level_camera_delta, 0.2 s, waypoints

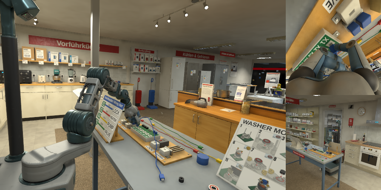R -23 392 1180, 44 86 26, 75 -51 42, 0, tips 0 21 129, 17 0 155, 0 -19 96, -16 0 154. Base. Camera 467, 1 15 99, 100 -5 0

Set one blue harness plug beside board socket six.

R500504500500500500500t500507492i481500489m500495502r518500490 B500500500
